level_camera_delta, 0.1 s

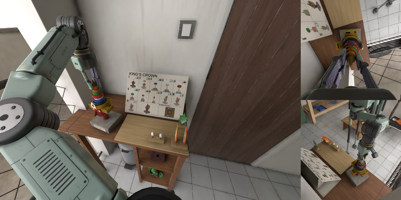R -291 273 480, 0 100 0, -48 0 -88, 24. Camera 567, 0 61 79, 100 0 0

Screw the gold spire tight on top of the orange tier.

R501500500500558500489
